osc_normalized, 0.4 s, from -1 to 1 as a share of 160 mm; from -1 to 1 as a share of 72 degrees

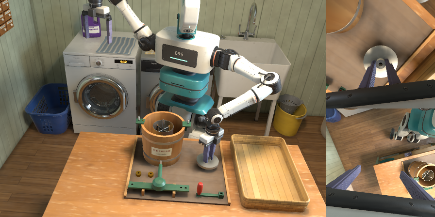R 343 -375 531, 0 0 -100, 0 100 0, 128. L 414 307 57, 0 0 -100, -93 37 0, 29. Base. Camera 1623 601 1139, -76 -35 -55, -44 90 4

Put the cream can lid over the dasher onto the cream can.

[0.000, 0.000, 0.000, 0.000, 0.000, 0.000, -1.00, -0.004, -0.053, 0.515, -0.001, -0.002, -0.007, 1.00, 0.000, 0.000, 0.000]
